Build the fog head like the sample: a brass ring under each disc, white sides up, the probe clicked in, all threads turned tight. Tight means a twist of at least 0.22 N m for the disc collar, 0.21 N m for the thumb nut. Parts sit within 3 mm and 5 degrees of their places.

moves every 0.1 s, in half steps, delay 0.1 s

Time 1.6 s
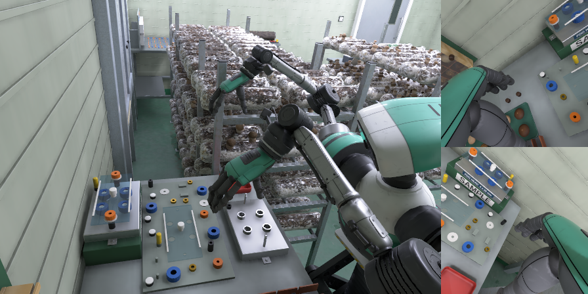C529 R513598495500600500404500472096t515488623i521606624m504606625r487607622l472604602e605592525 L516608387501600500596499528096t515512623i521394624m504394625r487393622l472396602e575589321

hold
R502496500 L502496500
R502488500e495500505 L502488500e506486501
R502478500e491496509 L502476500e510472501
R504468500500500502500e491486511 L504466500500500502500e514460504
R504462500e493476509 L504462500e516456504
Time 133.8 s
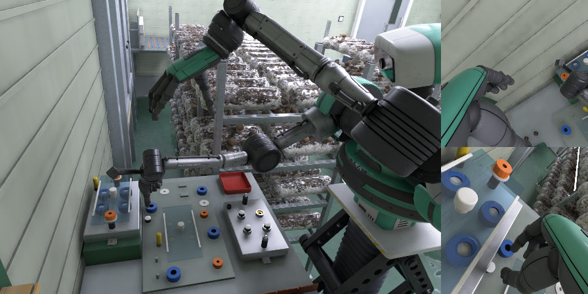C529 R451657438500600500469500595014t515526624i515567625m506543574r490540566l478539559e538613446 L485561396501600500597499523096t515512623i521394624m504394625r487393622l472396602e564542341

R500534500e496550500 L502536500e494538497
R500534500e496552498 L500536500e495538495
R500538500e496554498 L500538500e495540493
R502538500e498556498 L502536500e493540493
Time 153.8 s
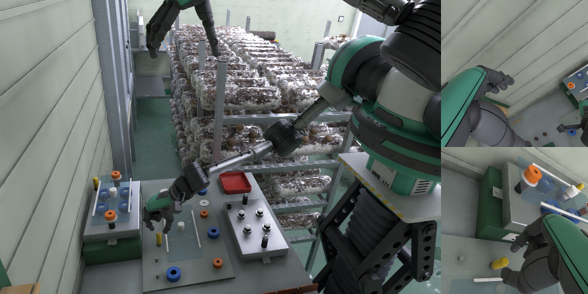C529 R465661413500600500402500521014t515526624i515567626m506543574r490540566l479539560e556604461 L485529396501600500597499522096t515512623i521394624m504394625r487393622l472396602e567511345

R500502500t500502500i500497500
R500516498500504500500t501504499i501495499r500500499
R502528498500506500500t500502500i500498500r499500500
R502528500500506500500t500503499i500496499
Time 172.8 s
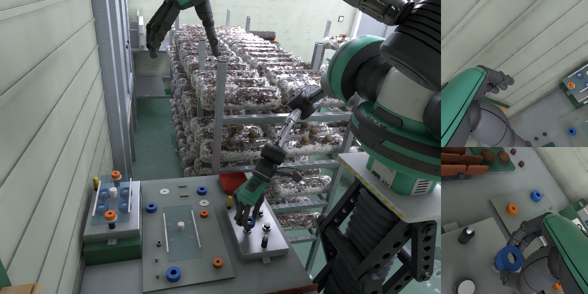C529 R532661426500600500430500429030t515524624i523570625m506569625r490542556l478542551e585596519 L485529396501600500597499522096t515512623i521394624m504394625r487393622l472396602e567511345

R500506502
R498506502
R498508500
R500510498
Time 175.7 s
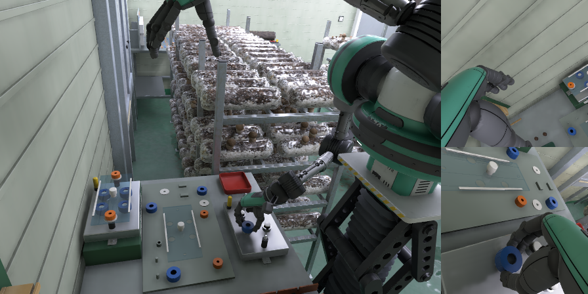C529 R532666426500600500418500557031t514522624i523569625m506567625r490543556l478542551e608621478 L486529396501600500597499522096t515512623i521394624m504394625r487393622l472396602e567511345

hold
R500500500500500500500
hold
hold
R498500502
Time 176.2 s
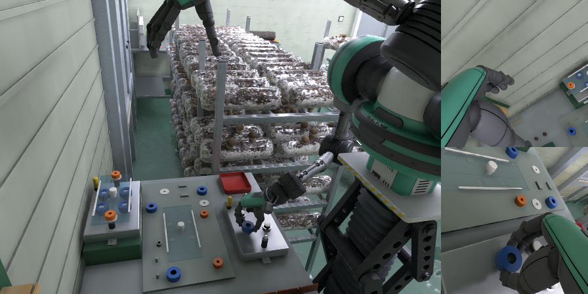C529 R533666426500600500418500557030t515523625i523569625m506567625r490543556l478542551e609621478 L485529396501600500597499522096t515512623i521394624m504394625r487393622l472396602e567511345

R500500500
hold
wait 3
R496498501500454502500t501508498i500497499m500498499
R492498503500408502500t500499500i500499500m500499500
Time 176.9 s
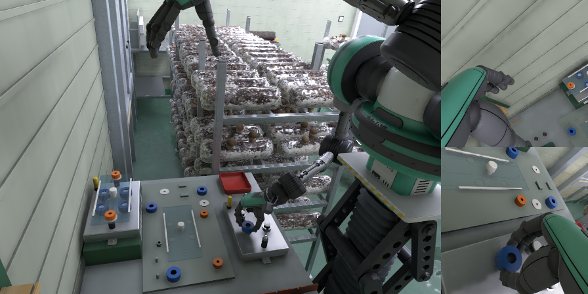C529 R532666426500600500412500548031t515523625i523569625m506568625r490543556l478542551e608620481 L486529396501600500597499522096t515512623i521394624m504394625r487393622l472396602e567511345

R494498501500386502500i500501500m500501500e461454638
R496498500500382502500t500499500i500502500m500502500
R500498500500382500500t499500500i500503500m500504500
R500498498498382500500t499499500i500503500m500504500
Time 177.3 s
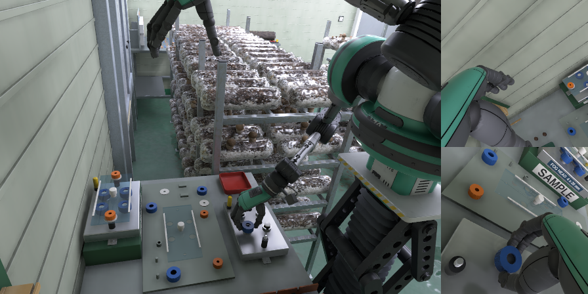C529 R532666427500600501409501458036t515520625i523572625m506570625r490543556l478542551e598609508 L485529397501600500597499522096t515512623i521394624m504394625r487393622l472396602e567511345

R502500498498386500500t499497500m500505500r500500501l500500501
R502500500498390500500t500498500i500502500r500498502
R502498502498398500500r500499504l501497503
R500498502498406500500r500499503l501498503
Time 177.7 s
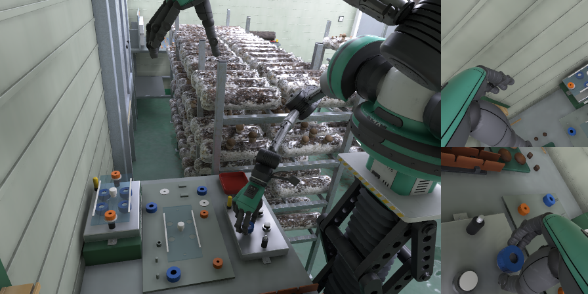C529 R532666426500600501456501410041t515518625i523574625m506574625r490541558l478541552e578592519 L485529396501600500597499522096t515512623i521394624m504394625r487393622l472396602e567511345

R498498502498410500500t500501500m500501501r500498504l501498506e429460491
R498498502498408500500r500499505
R500498500498404500500
R502498496498396500500r500501503l500500502
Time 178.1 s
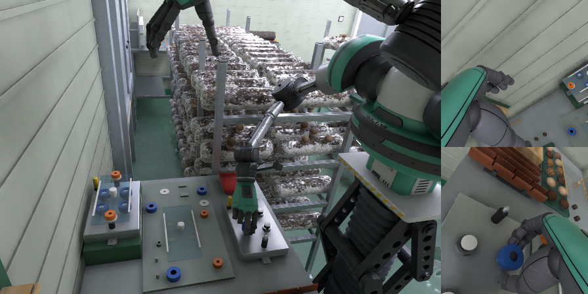C529 R532666427500600501520501402041t515519625i523575625m506575626r490540564l479539558e566588515 L485529396501600500597499522096t515512623i521394624m504394625r487393622l472396602e567511345

R502498496498388500500r500500502
R502498498500384500500
R502498500500382500500
R500496500502382500500
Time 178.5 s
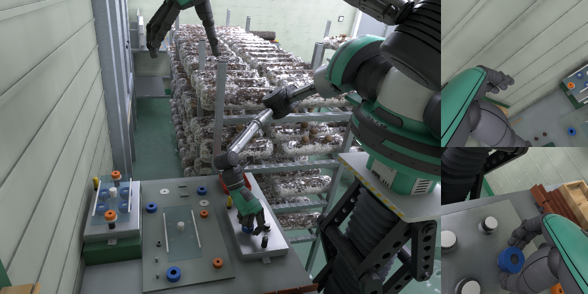C529 R532666426500600499590500456041t515519625i523575625m506575626r490540566l478539559e555592500 L485529396501600500597499522096t515512623i521394624m504394625r487393622l472396602e567511345

R500498500502386500500e444490414
R500498500502420500500
R500498502502464500500
hold
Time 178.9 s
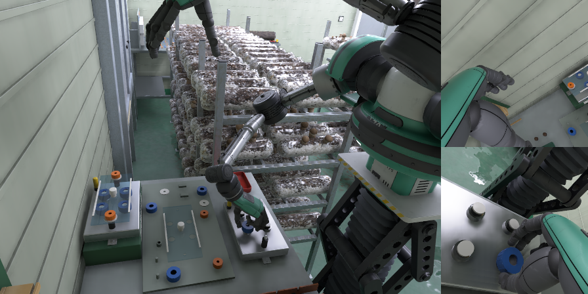C529 R532666426500600500600500501041t515519625i523575625m506575626r490540566l478539559e547590489 L485529396501600500597499522096t515512623i521394624m504394625r487393622l472396602e567511345

hold
R500500500
Rt500503500m500498500
Rt500506500i500494501m500494500
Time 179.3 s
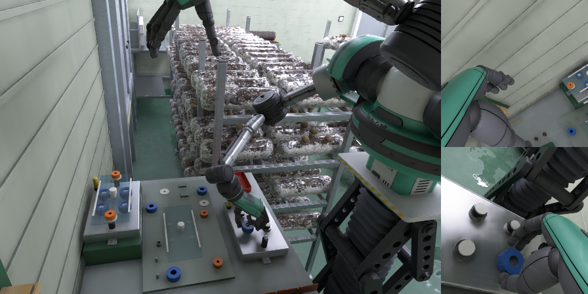C529 R532666426500600500600500501039t515520625i523574625m506574626r490540566l478539559e547590489 L485529396501600500597499522096t515512623i521394624m504394625r487393622l472396602e567511345

R500498498500502500500i500491501
R500498498t500500499i500495500m500494500
R500500498500504500500t500503499i500498499m500499499
Rt500509498i500497498m500497498r500500499
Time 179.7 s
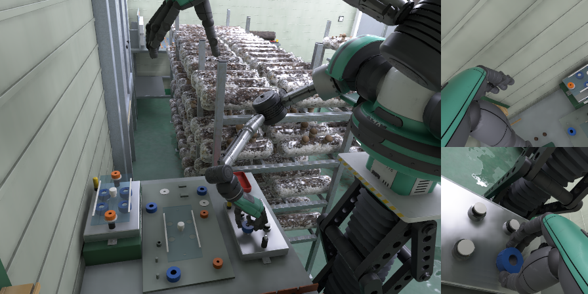C529 R532666426500600500600500499034t516521624i524569626m506570626r490540566l478539559e547590489 L485529396501600500597499522096t515512623i521394624m504394625r487393622l472396602e567511345

R500498498500506500500t500515498i499494499m500495498r500500497l501500497
R500498498500538500500t501517497i499493499m500493498
R502498498500582500500r500500497
R502498498500608500500i499492498r500500497l501501498e542498580
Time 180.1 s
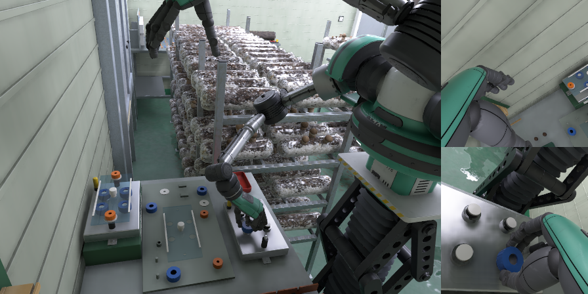C529 R532666426500600501592500461031t516523625i524568626m507569625r490540562l479539556e550591494 L485529396501600500597499522096t515512623i521394624m504394625r487393622l472396602e567511345

R502498498498616498500l501501498
R500498500498616498500i499493498r500500497l500501498
R500500500500614500500l500500498
R500500500500612500500r500501497l500500498
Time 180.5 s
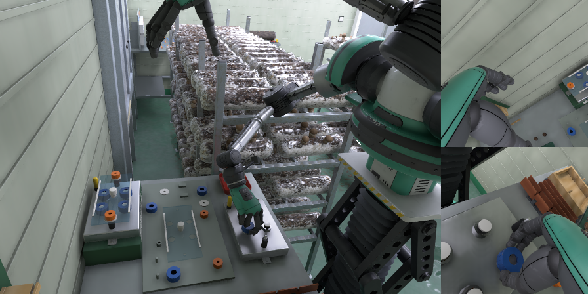C529 R532666426500600501543501410031t515523625i524568625m507570625r490540559l479540554e561589511 L485529396501600500597499522096t515512623i521394624m504394625r487393622l472396602e567511345

R500500500500608500500e558490556
R500498498498604500500r500501498l500501498e574516537
R500498498498600500500e593546518
R500498500500602500500
